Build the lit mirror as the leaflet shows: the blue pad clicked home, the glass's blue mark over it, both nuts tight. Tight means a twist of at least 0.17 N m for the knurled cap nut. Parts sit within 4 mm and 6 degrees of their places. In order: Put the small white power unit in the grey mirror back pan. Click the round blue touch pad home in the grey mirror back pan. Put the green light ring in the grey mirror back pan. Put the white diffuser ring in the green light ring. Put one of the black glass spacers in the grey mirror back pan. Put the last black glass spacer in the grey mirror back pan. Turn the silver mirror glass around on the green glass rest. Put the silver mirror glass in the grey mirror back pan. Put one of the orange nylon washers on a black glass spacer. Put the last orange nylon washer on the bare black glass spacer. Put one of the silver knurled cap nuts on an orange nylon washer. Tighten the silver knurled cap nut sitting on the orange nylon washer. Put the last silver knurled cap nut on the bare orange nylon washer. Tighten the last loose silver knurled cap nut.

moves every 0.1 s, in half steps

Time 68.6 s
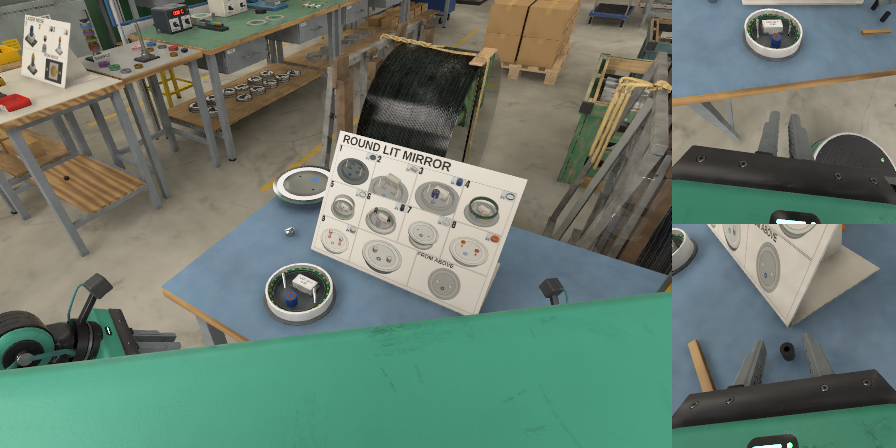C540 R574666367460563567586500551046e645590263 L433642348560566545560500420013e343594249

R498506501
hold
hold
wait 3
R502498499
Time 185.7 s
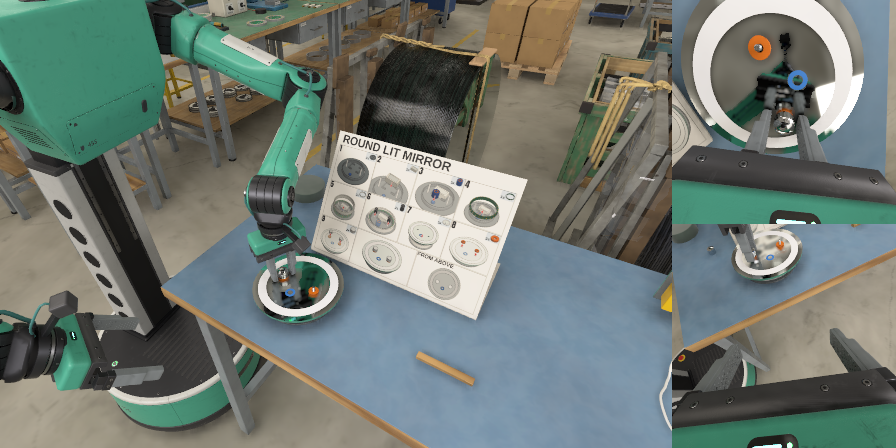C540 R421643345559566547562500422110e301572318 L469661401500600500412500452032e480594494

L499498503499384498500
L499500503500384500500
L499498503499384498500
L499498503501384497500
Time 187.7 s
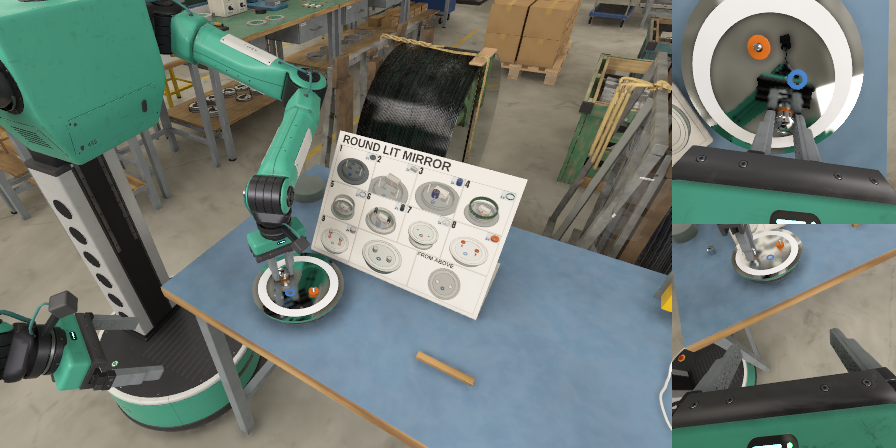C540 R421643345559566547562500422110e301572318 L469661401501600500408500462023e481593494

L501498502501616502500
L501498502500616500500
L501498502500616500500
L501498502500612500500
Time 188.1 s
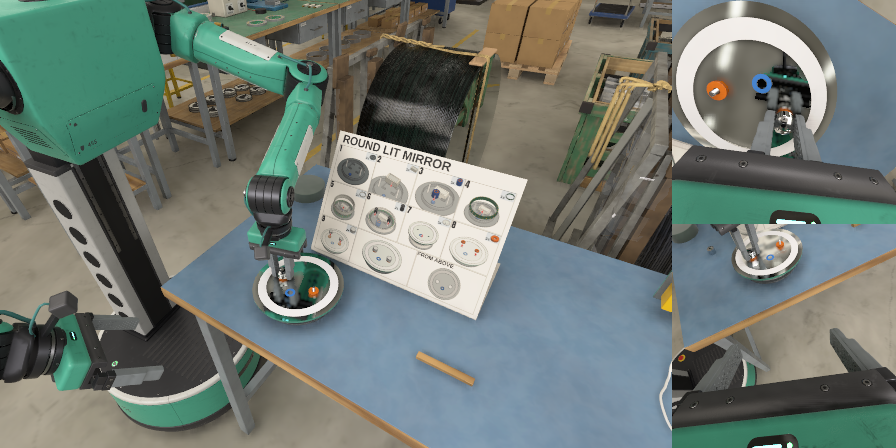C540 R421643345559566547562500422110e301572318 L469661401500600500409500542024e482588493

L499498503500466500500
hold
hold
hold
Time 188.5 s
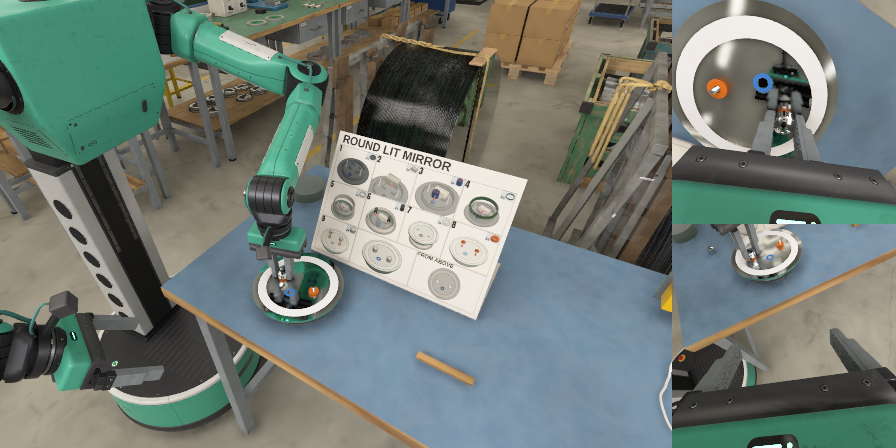C540 R421643345559566547562500422110e301572318 L469661401500600500404500529023e482589493

hold
L499498503500546500500
L501498502500592500500
L502498504498614501500
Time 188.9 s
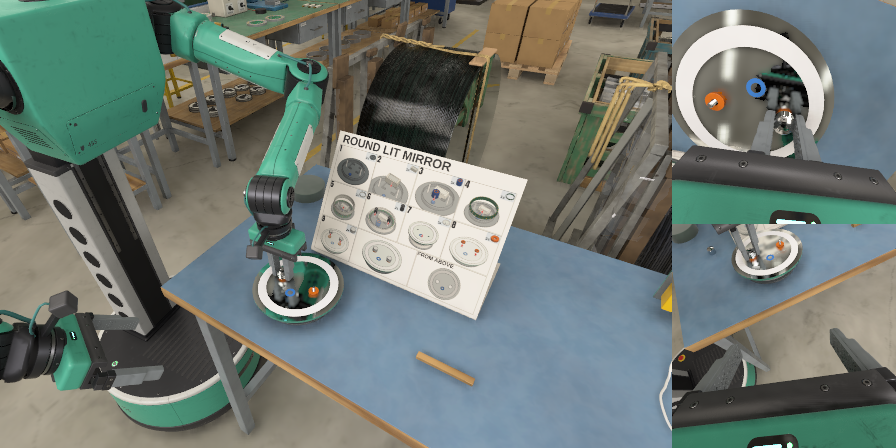C540 R421643345559566547562500422110e301572318 L469661401500600500417500556023e482587492

L502498504499616503500
L502498504500618500500
L499498503500614500500
L499498503501594502500
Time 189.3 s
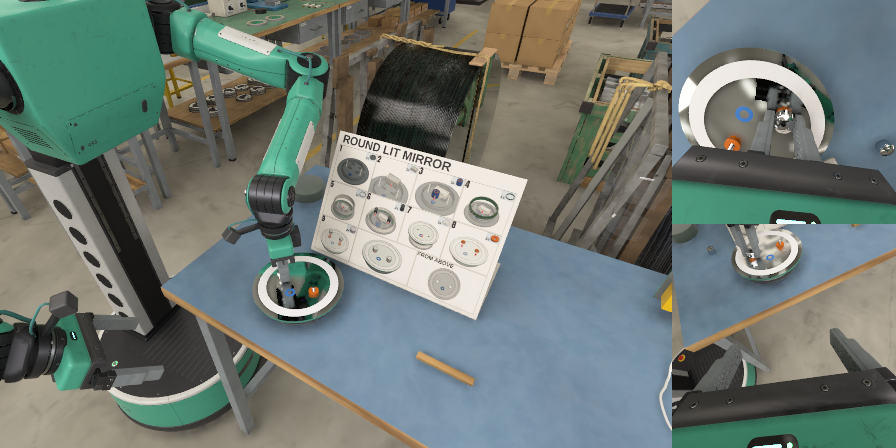C540 R421643345559566547562500422110e301572318 L469661401500600499485501599024e483584492

L497498503501570502500
L499496503500546500500
L499496503500530500500
hold
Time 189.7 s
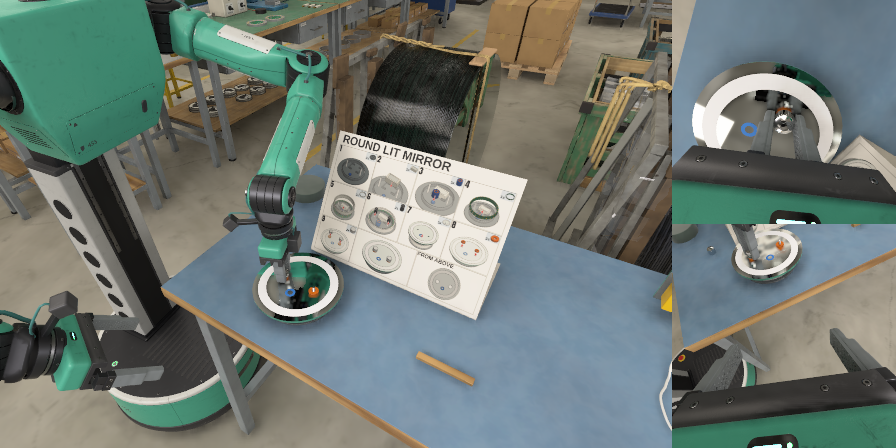C540 R421643345559566547562500422110e301572318 L469661401499600499522501598024e483582491

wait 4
L500496504
hold
hold
L500496504500518500500
L500496504500532500500
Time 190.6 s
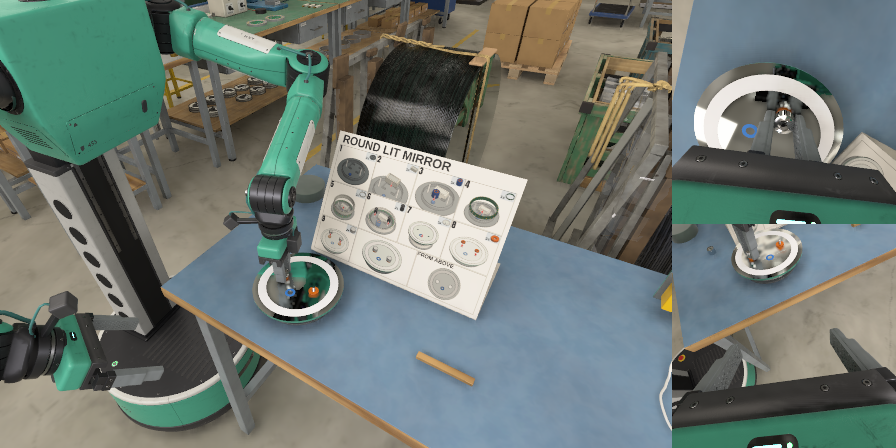C540 R421643345559566547562500422110e301572318 L469661401499600499528501596023e484582491

L498496505502532499500
L497496503502522499500
L497496503500512500500
hold
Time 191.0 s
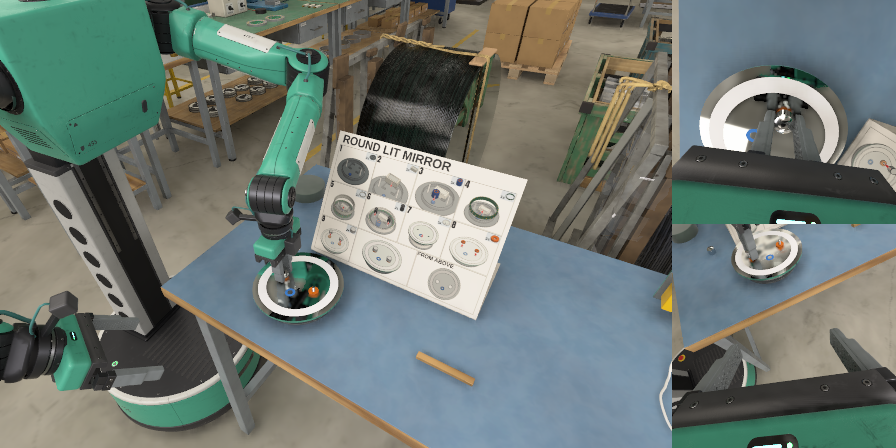C540 R421643345559566547562500422110e301572318 L469661401500600500543500590023e484581491

hold
R505498520497492503460 L499496503500502500515
R511500539494484505460 L499492503500502500510
R520500559493474508460 L499470503500500500500
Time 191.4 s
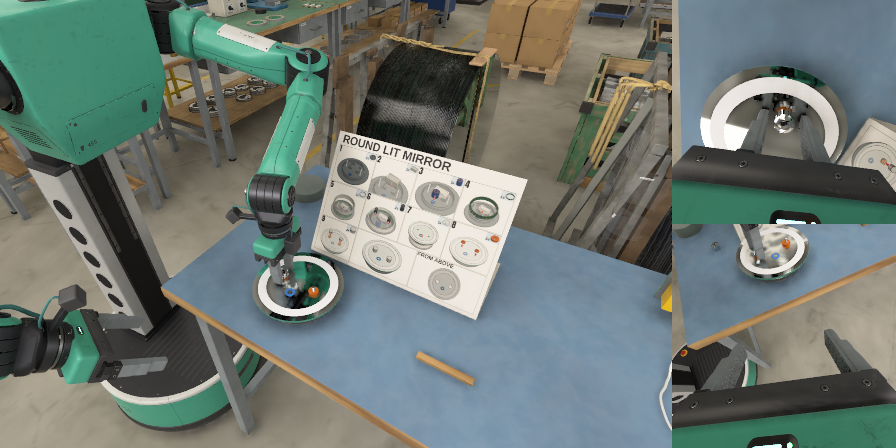C540 R421643347556567548565500424097e304575318 L469661401500600500544500590038e484581491

R524502568490470511466 L501446506501498502500
R527502574487466510500 L507420521502488505500
R527502575487466510500 L515408539503478507500
R527500575486466508500 L521408552503470512500
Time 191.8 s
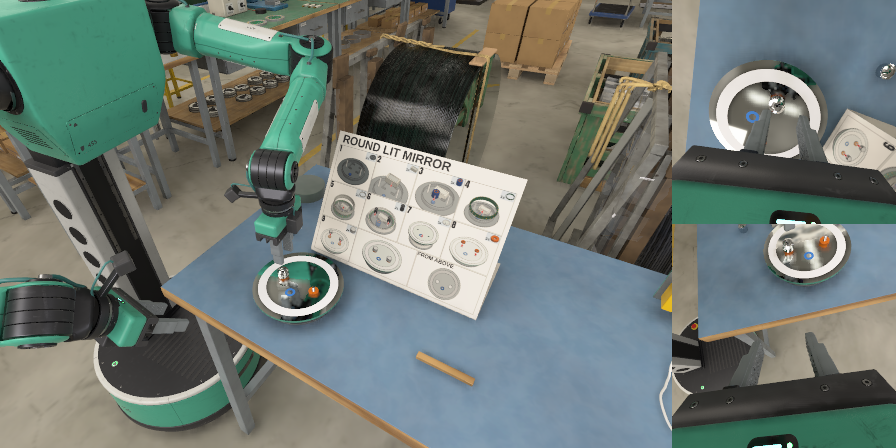C540 R427644361540574554581499441052e316587317 L470649404498600501539500592033e487574496

R526500576484464509500 L525420561505466515500
R527502574484464507500 L526432563503464516500
R527502574485464507500 L524440564503464516500
R527502574485466505500 L524444562503464516500
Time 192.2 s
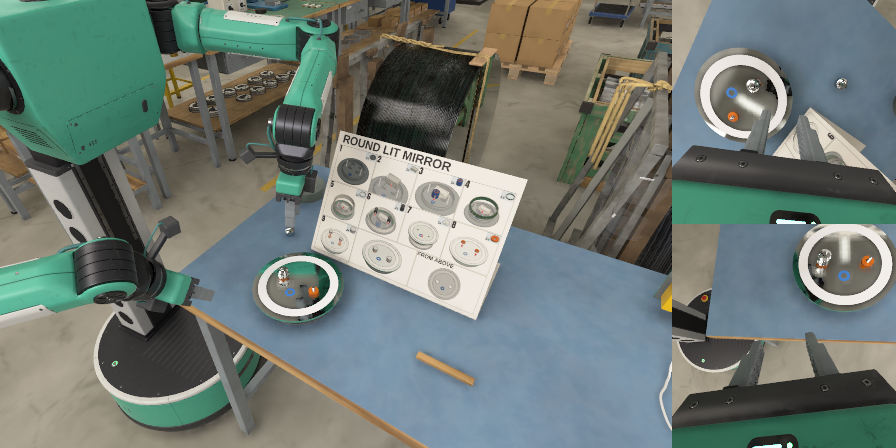C540 R433644378520583553594499466052e334597319 L476631417486599501512501599033e490568510

R526500572485466505500 L525446561501464517500
R528500571484464503500 L525450561499464518500
R529500570484464503500 L525452561498462516500
R528500573483466501500 L525454561498464516500
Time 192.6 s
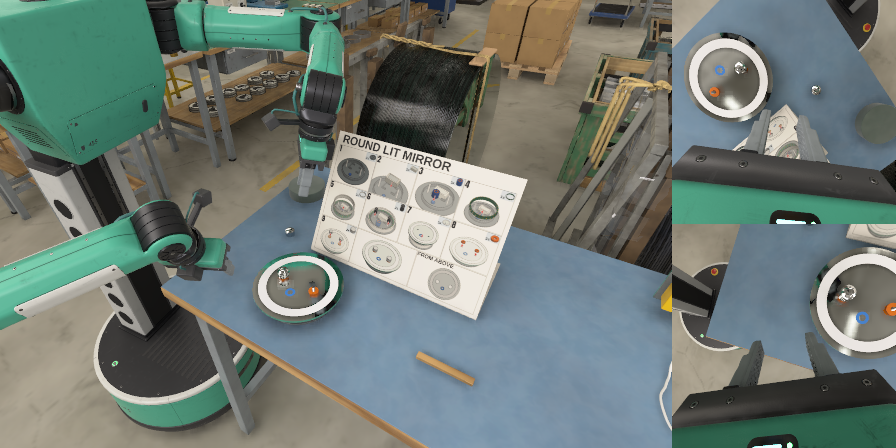C540 R438645390506588547599499488052e355603323 L481622428475597497489501599033e491566526

R528500573483466501500 L527454560497464517500
R529502570482464499500 L526454558496464515500
R529502570484464498500 L526452557496464515500
R529500568485466496500 L526452557493464514500
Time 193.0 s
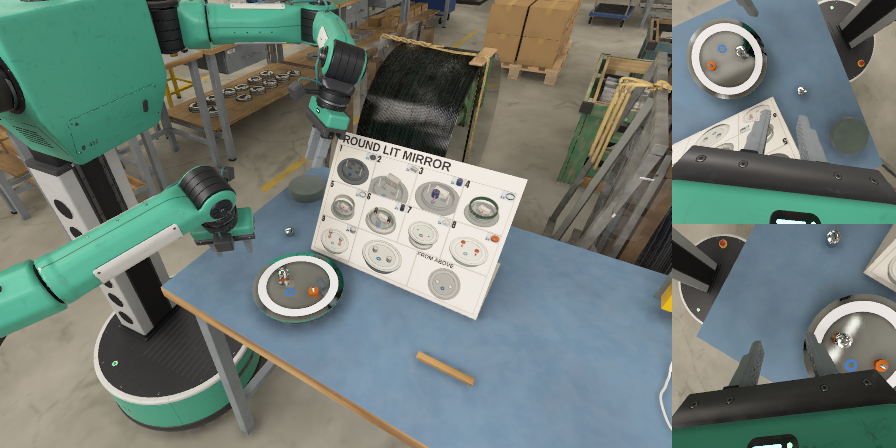C540 R445646406494594535599500517052e375605331 L487611442466593485460500592033e490564542

R530500567485466496500 L526452557493464514500e483488574
R531500569484466494500 L526452557492464512500
R531502569484464494500 L529452555491464513500
R530502567485464491500 L529454555491464513500
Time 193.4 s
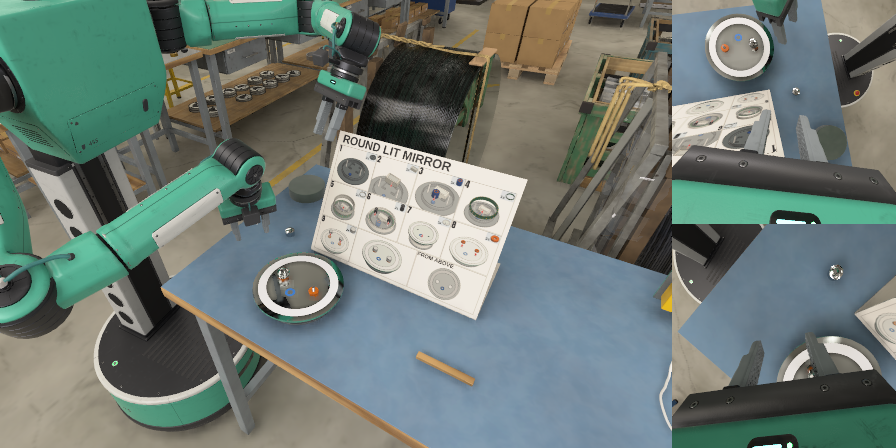C540 R452646421490597522591500541052e393603342 L493602453463588470438501578033e485562559

R532504567485466491500 L529454555488464512500
R532508567487466491500 L528452553487464510500
R533512568487466491500 L528452553487464510500
R533520568489464490500 L528450553489464509500
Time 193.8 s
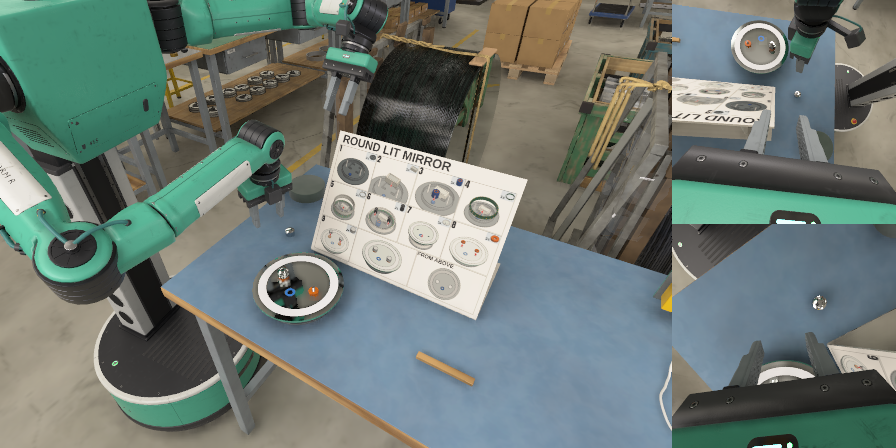C540 R460648435492599510578500563052e408601355 L500592465466582453420501559033e478561574

R534528566488464488500 L531450554488464508500
R532546562490468487500 L531450554485464507500
R527562556491472489500 L531452554485464507500
R516564536494482492500 L531452554485464507500
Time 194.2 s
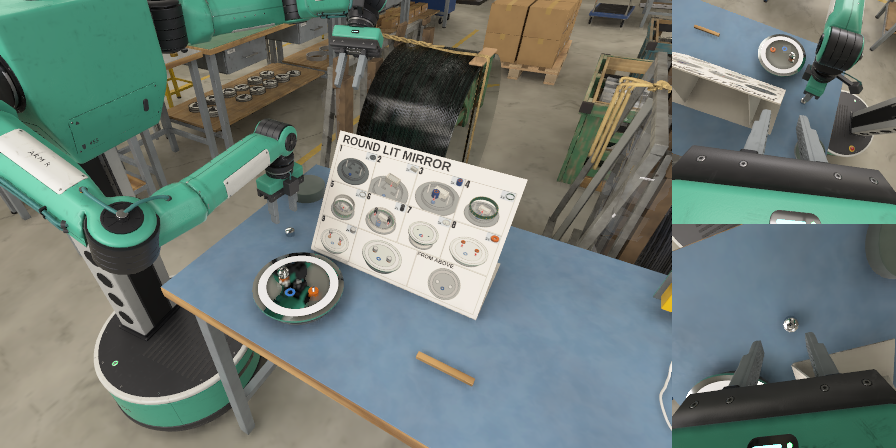C540 R466656447498600502563500578052e417601369 L506583475474575439408500539033e469560587

R505554515498490496500 L533450553485464505500
R498530501501498497500 L532452551486464502500
R499510498 L529454549486466502500
L525462541487472501500
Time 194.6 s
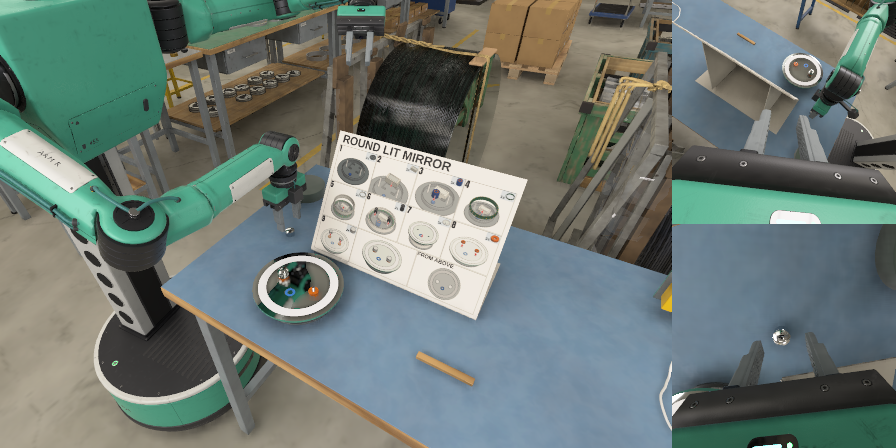C540 R468665450500600500557500582052e417603372 L514574486489568427401500514033e459559597

L518472531491480500500
L509484516496490500500
R497498499 L502492504
hold
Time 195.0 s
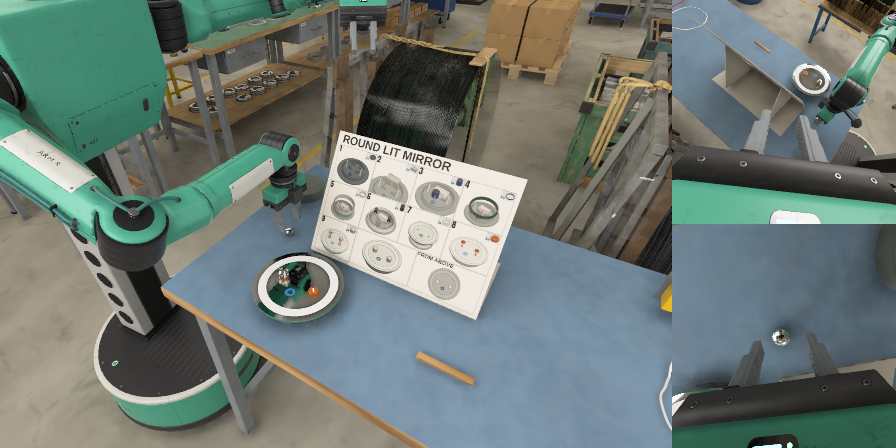C540 R468665450500600500558500582052e417603372 L517569492498563423400500502033e456559600

hold
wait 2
L495498498
R497498497 L494500496
hold
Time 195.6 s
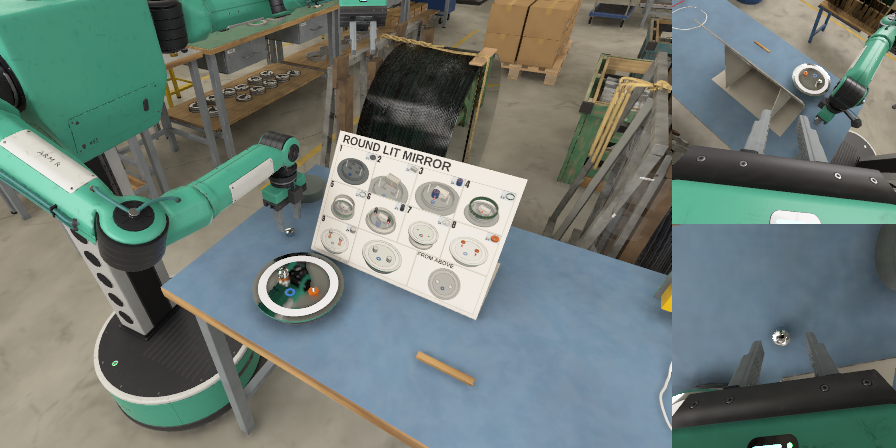C540 R468665450500600500558500582052e417603372 L517569492498563423400500502033e456559600

hold
hold
hold
R497504499
R497508497
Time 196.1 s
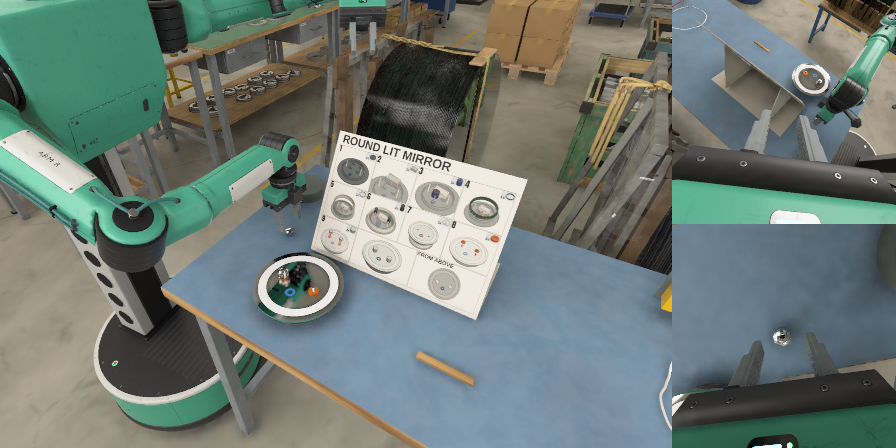C540 R468665450500600500558500582052e417604372 L517570492498563423400500502033e456559600

R496510495
R496510495
R496510495
R497510497
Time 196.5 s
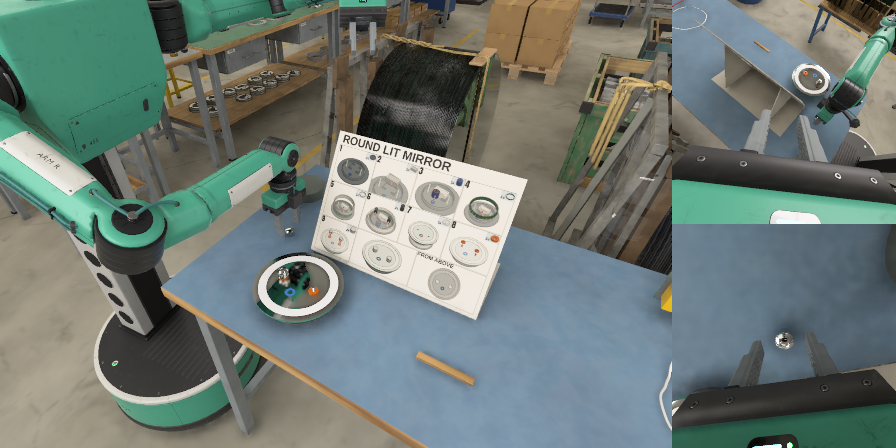C540 R467668449500600500558500582052e416605371 L517570492498563423400500502033e456559600

R499510498
R499510498
R497510499
R497510499
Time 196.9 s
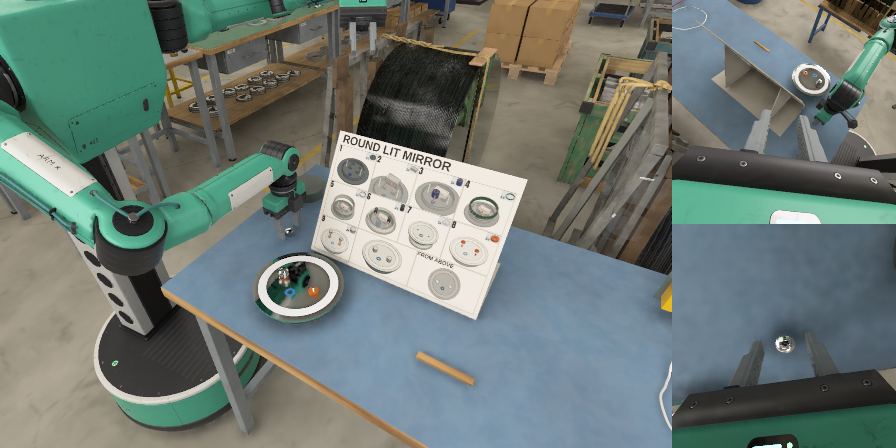C540 R467671449500600500558500582052e415605372 L517570492498563423400500502033e456559600

R497510499
R497510499
R498508501
R498504501
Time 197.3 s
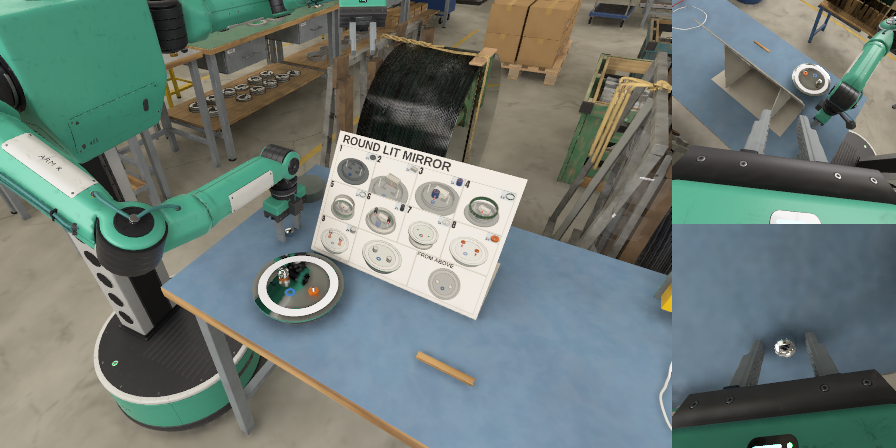C540 R467673449500600500558500582052e415606372 L517570492498563423400500502033e456559600

R497502499
R497502499
R497502499
hold
hold
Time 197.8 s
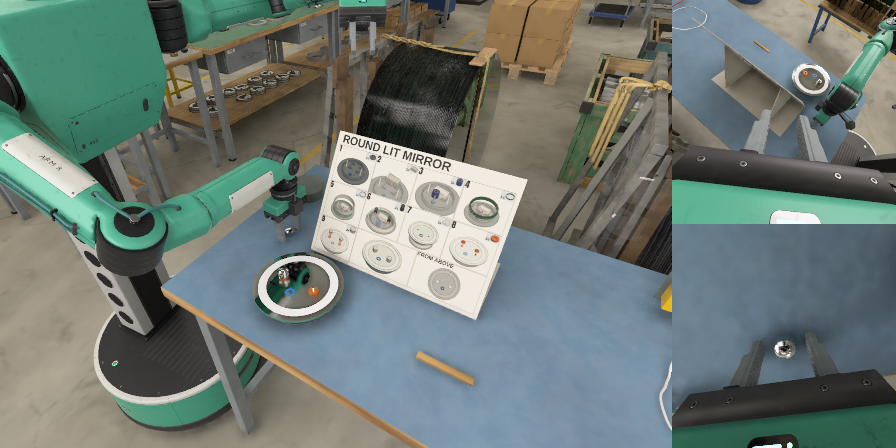C540 R467673449500600500558500582052e415607372 L517569492498563423400500503033e456559600

R497502499500500500460
R497502499500500500460
R498500501502500499462
hold
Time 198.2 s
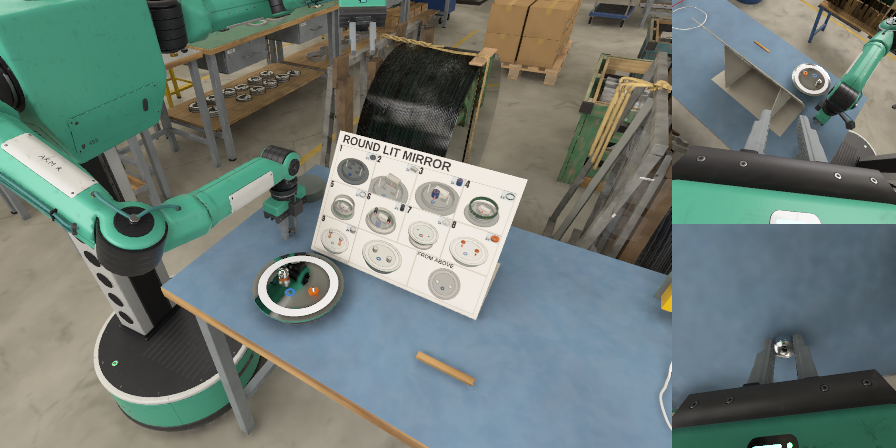C540 R467673449500600500558500582023e415607372 L517569491498563423400500503033e456559600

R498490501
R498466501e504494498
R500438496e509480491
R502412490500498500500e513464485 Le500494500
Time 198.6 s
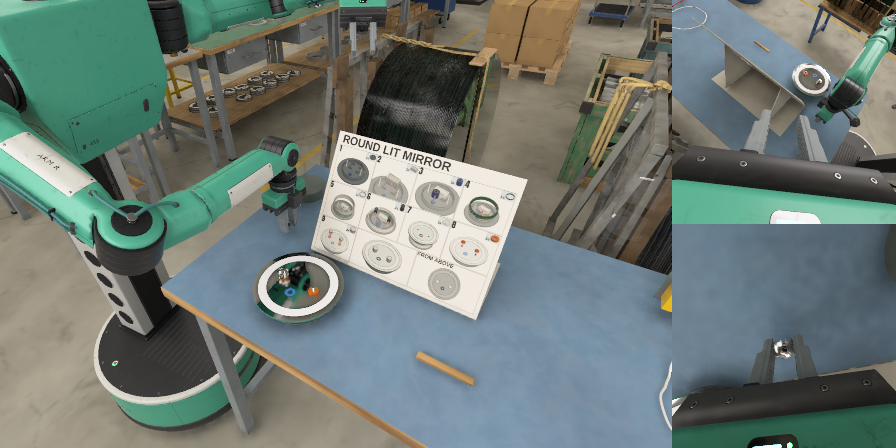C540 R467667449500600500558499582023e416605371 L517570492498563423400500502033e456559600

R506404473500496500500e511456475
R515412450500492500500
R524432426500490500500
R531452409500490500500
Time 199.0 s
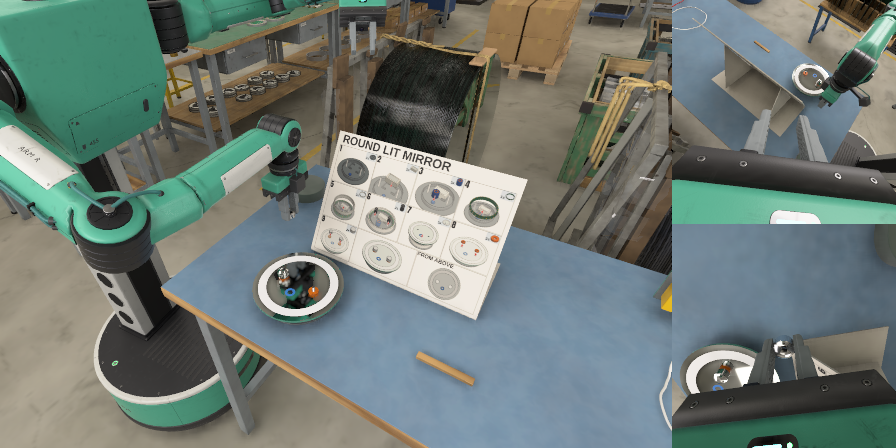C540 R472649437500600501553499585023e416595363 L517569492498563423400500502033e456558600

R534470401500488500500
R535482398500486500500
R535488398500486500500
R535496397497488499500
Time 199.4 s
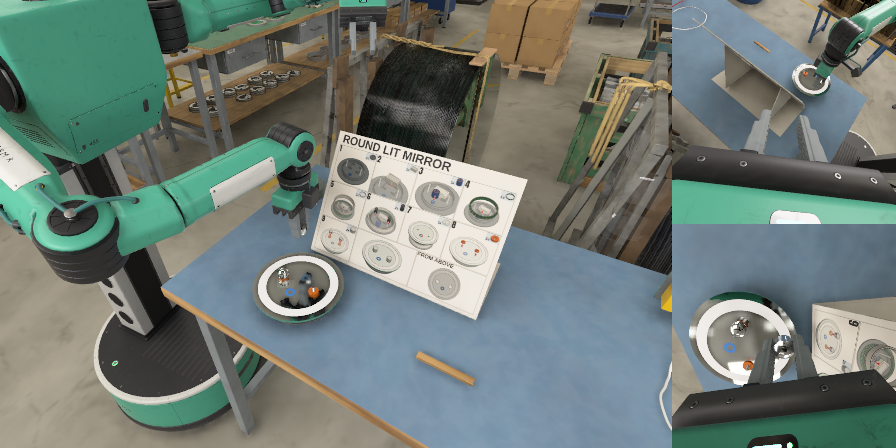C540 R480646416500600501544499590023e412590353 L517569492498563423400500502033e456558600

R533504397497488499500
R532512400499488498500
R531522409499488498500
R525534425500490500500
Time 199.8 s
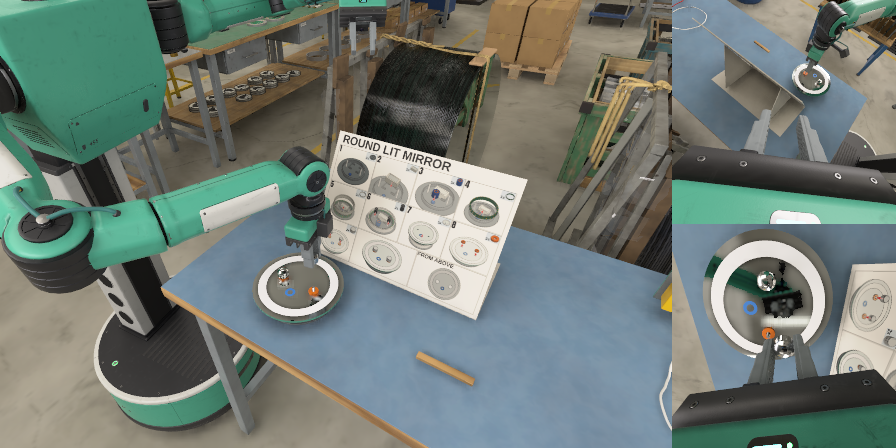C540 R487649396500600500536500593023e408587347 L517569491498563423400500502033e456558600

R516542449500494500500
R508544470
R502536486499498498500
R499518494
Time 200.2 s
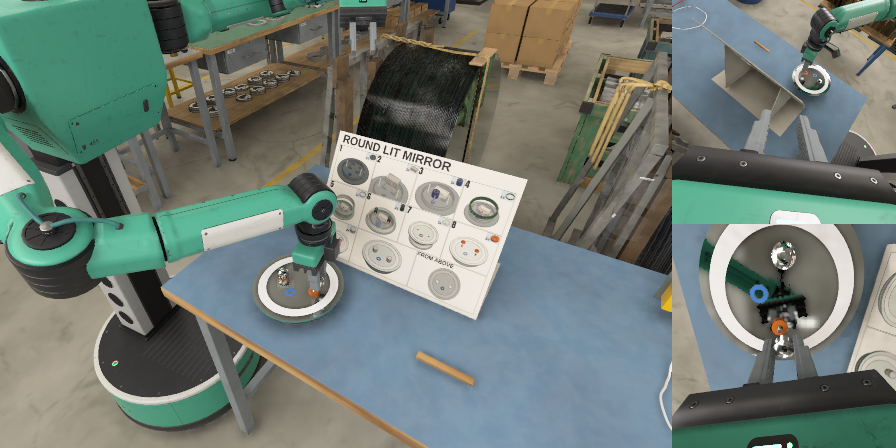C540 R489657391500600500534500594023e407590347 L517570492498563423400500502033e456558600

hold
R497498499
hold
R496500500
R492500501
R487500501
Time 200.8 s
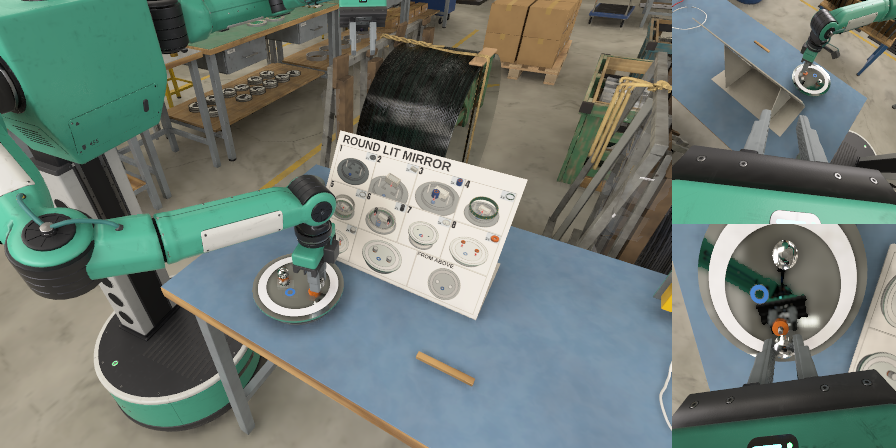C540 R489658391500600500534500594023e406591347 L517570492498563423400500502033e456558600

R485500500
R485500500
R487500499
R491504500
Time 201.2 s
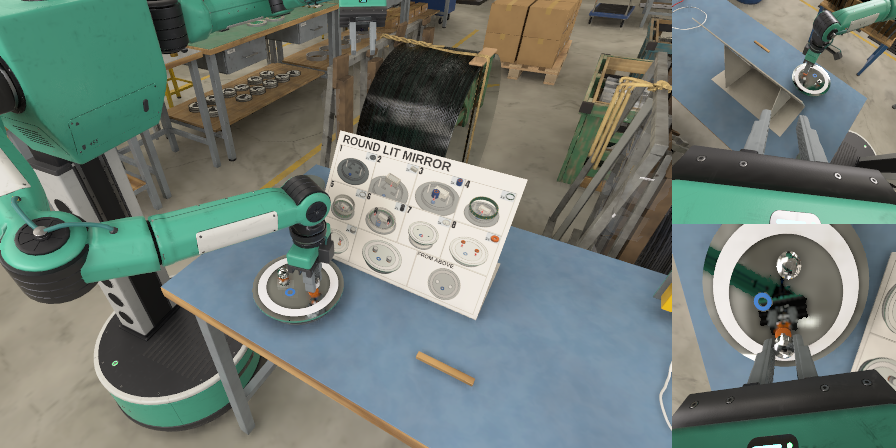C540 R486659391500600500534500594023e405591346 L517569492498563423400500503033e456558600

R494508501
R496510502
R497510499
R497510499
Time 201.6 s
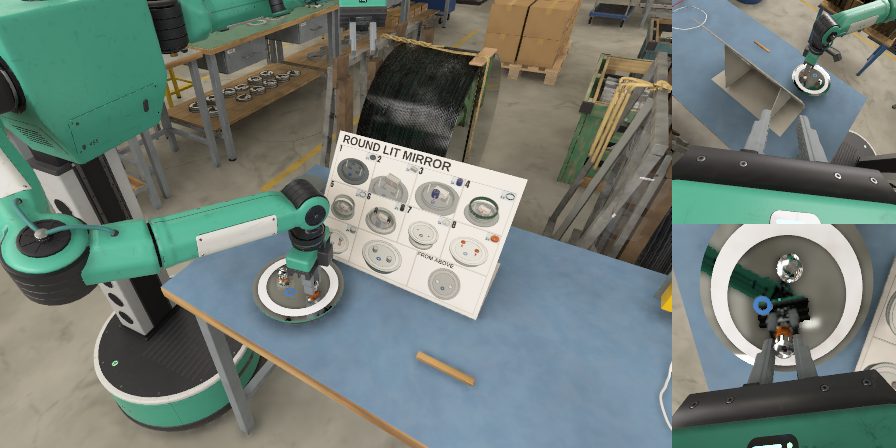C540 R486661391500600500534500594023e405592346 L517570492498563423400500502033e456558600

R497512499
R497508499
R497504499
R497498499
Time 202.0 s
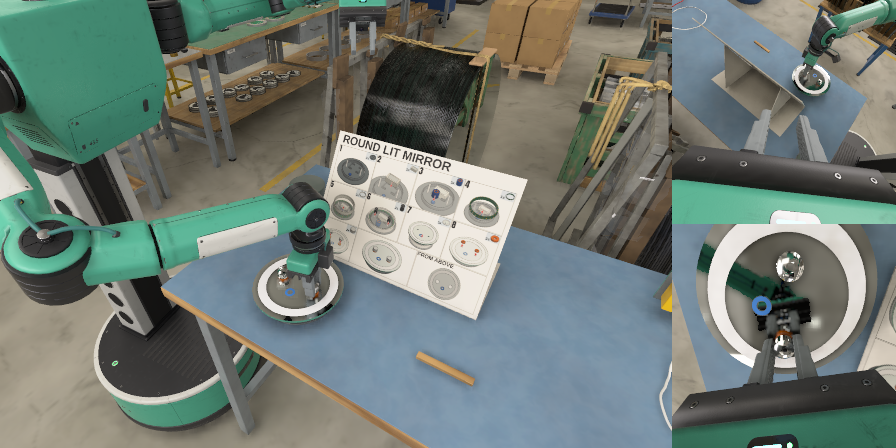C540 R486662391500600500534500594023e405593346 L517569492498563423400500503033e456558600

hold
hold
hold
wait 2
R496498500500544500500
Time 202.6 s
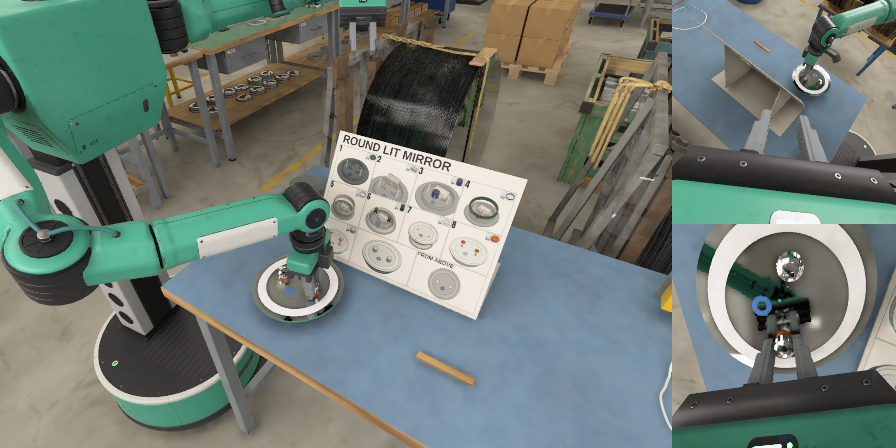C540 R486662391500600500534500594023e405592346 L517570492498563423400500502033e456558600

R496498500501588502500
R496498500503610501500
R495498498503612501500
R497498497503610501500
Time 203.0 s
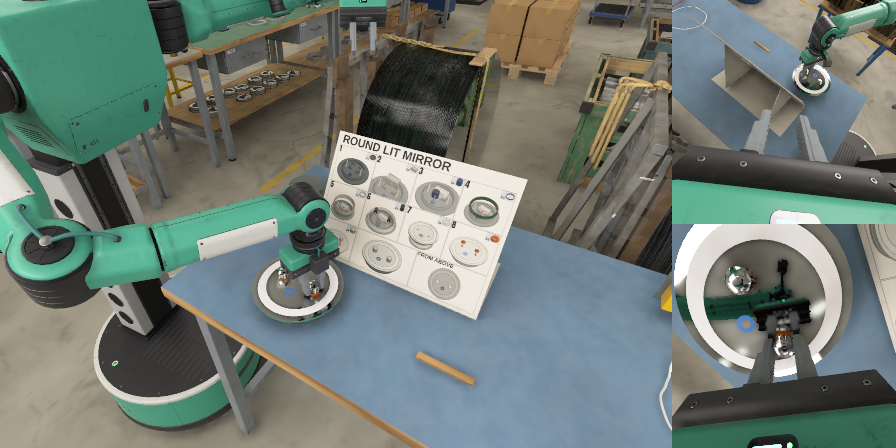C540 R486662391500600500587500550023e404595347 L517570492498563423400500502033e456558600

R497498497500610500500
R497498497500610500500e497526512
R495498498502610499500
R495498498502610499500
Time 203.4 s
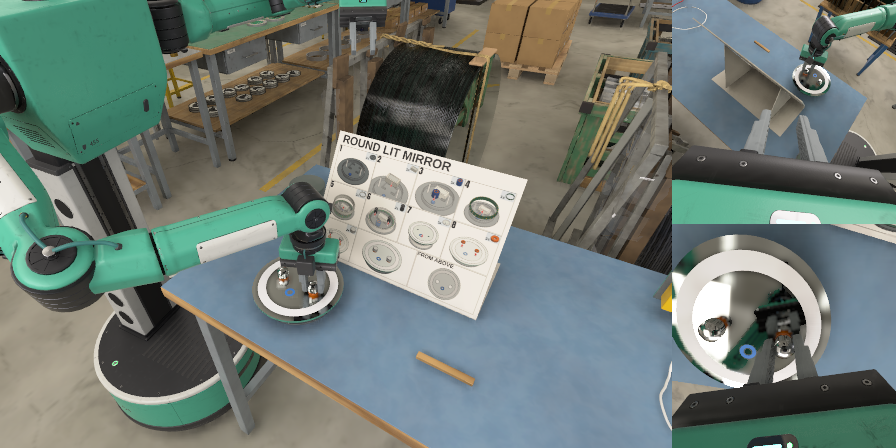C540 R486662391500600500599500483023e403600348 L517570492498563423400500502033e456558600

R495498498501612502500
R496498500501612502500
R496498500501610502500
R496500500503610501500e497528517
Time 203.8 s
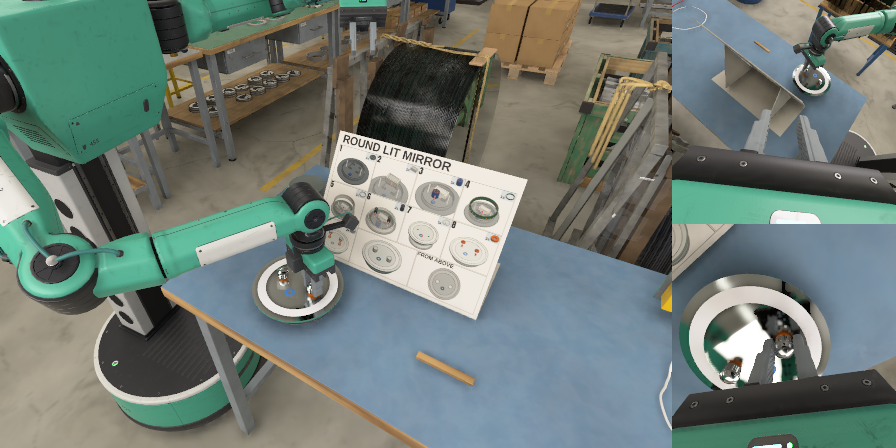C540 R486662391500600499549499413023e402604350 L517570492498563423400500503033e456558600

R496500500503610501500
R496500500501610502500
R496500500501610502500
R496500500503610501500e495532522
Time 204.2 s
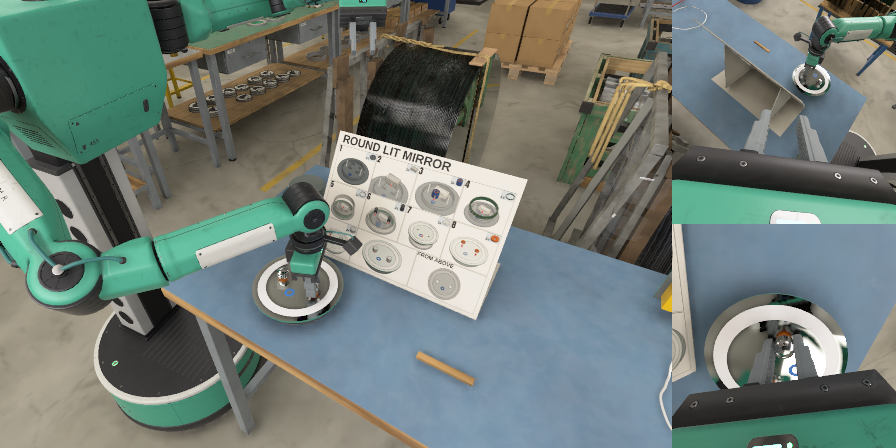C540 R486662391500600499472499404023e400609353 L517570492498563423400500503033e456558600

R496500500503610501500
R496500500503612501500
R496500500502610499500
R496500500500610500500
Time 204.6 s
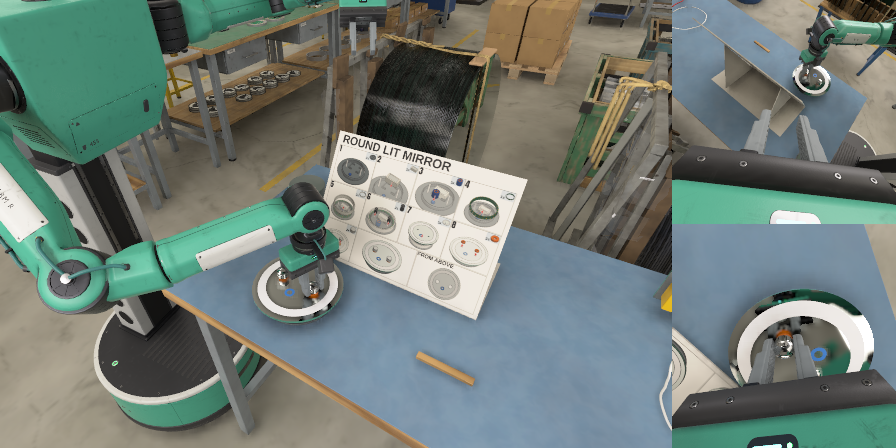C540 R486662391500600499412500453023e399616357 L517570492498563423400500502033e456558600

R496500500503610501500
R496500500503610501500e498518521
R496500500501596502514
R496500500500522500509
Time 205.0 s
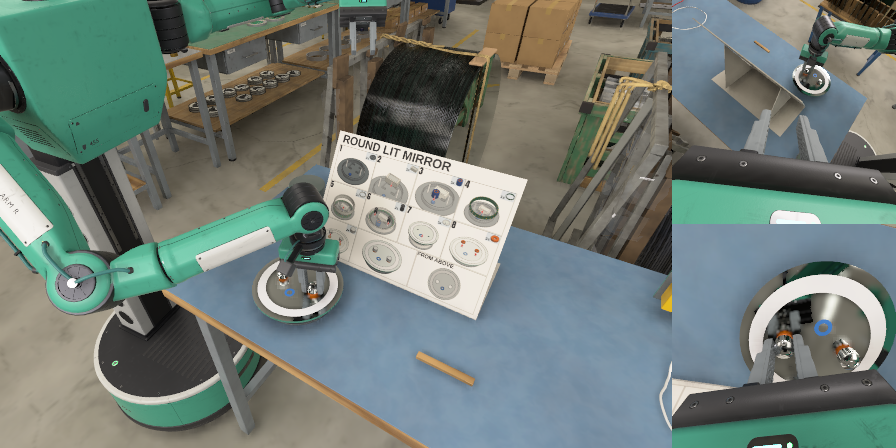C540 R486662391500600500404500526027e398620361 L517569492498563423400500503033e456558600

R496500500500442500500
R499496498499398498500
R500498500500390500500
R497498499500390500500
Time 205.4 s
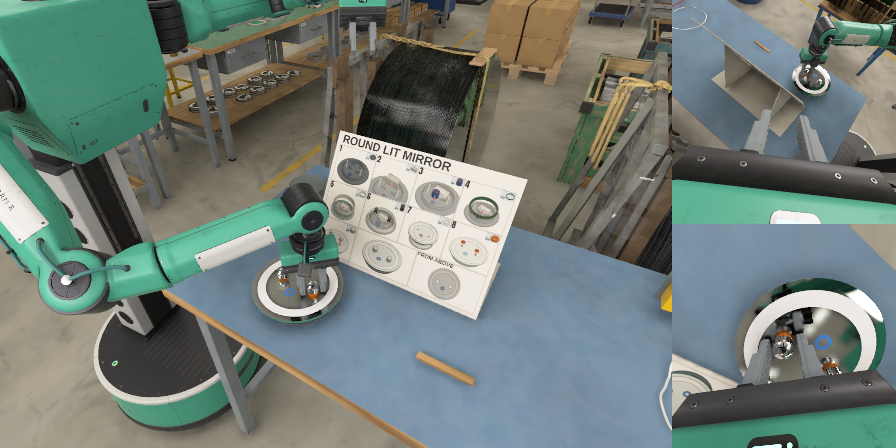C540 R486663391500600499404500471032e399615357 L517570491498563423400500503033e456558600

R498496501500390500500
R498496501500390500500
R497496499499390498500
R497498499501390497500
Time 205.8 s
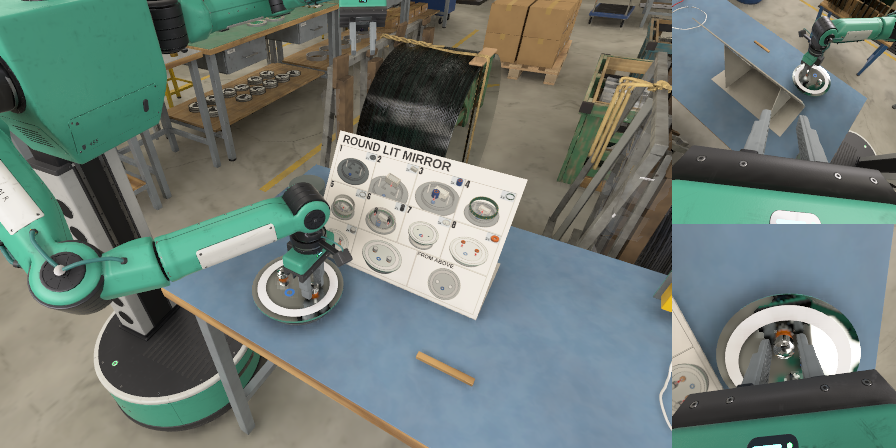C540 R486663391500600499454499411032e401609353 L517570492498563423400500502033e456558600

R497498499502390499500
R497498499500390500500
R497498499500390500500
R498496501499390498500
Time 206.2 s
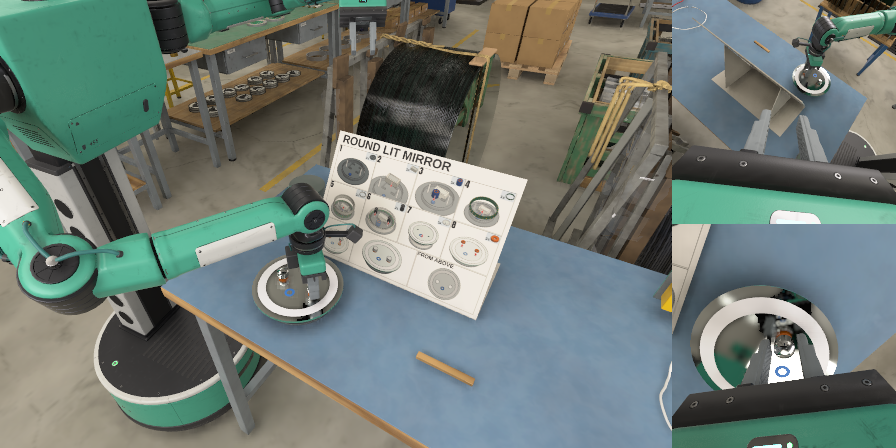C540 R486663391500600500521500402032e402603350 L517570492498563423400500502033e456558600

R498498501499390498500
R498498501500388500500e508484499
R497498499500390500500
R497498499500390500500
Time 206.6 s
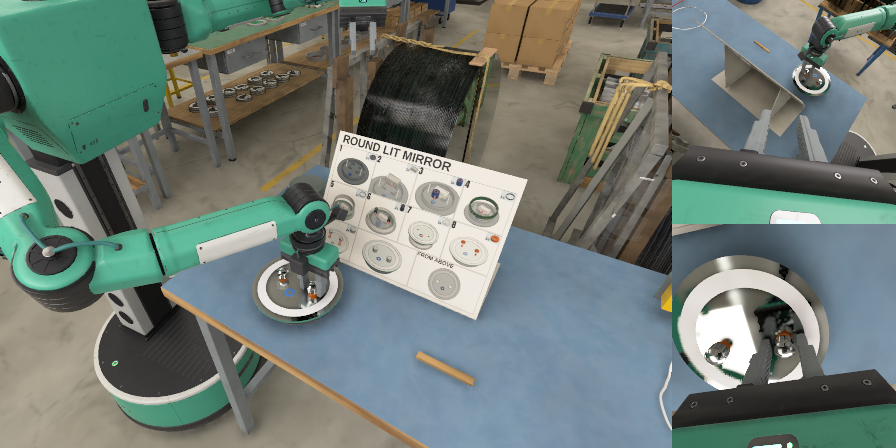C540 R486663391500600500589500455032e403599348 L517569492498563423400500502033e456558600

R497498499499390498500
R497498499499390498500
R497496499500390500500
R497498499500390500500
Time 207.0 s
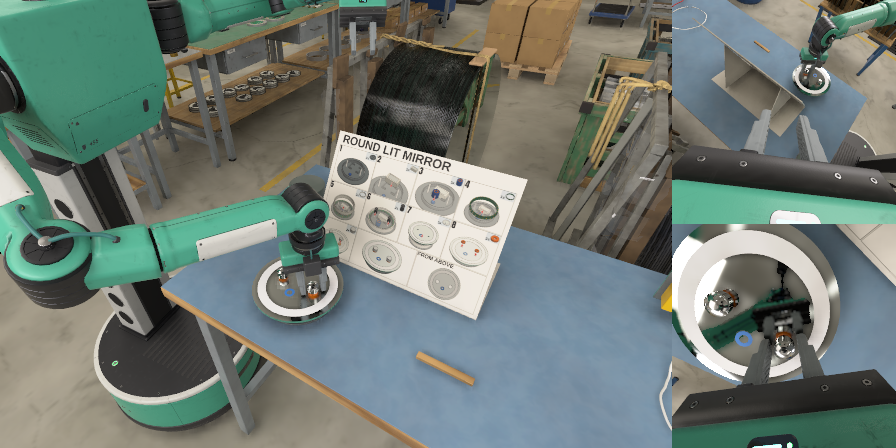C540 R486663391500600500595500532032e404594347 L517570492498563423400500502033e456558600

R498498501500390500500
R497498499499390498500
R498496501499396498500
R497498499500432500500
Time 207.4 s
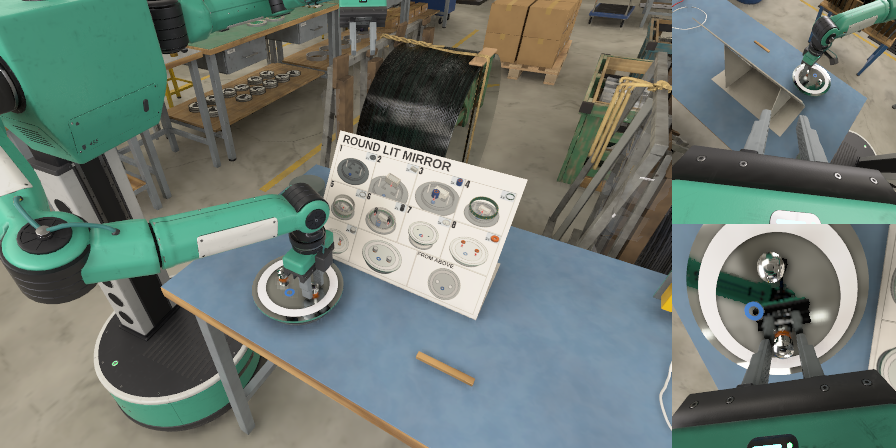C540 R486663391500600500553500585032e405591346 L517570492498563423400500502033e456558600

hold
hold
hold
R496498500500546500483
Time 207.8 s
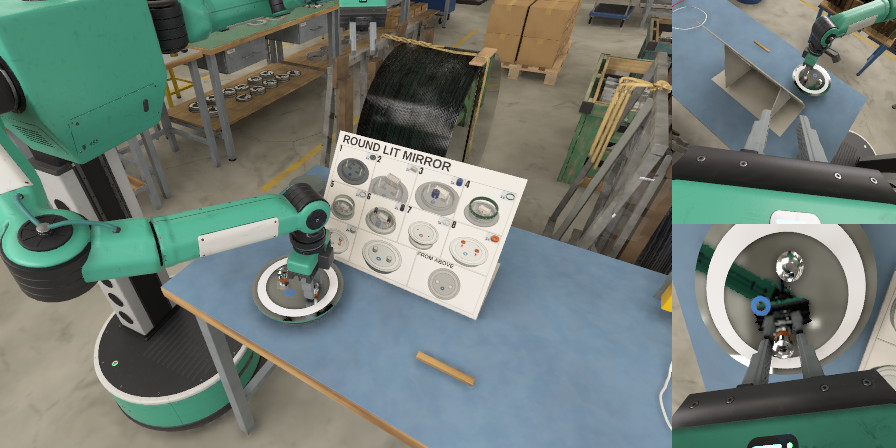C540 R486663391500600500534500594032e405590346 L517570492498563423400500502033e456558600

R496498500500592500500e496520506
R497498499500614500500
R497498499502616499500
R497498499502616499500
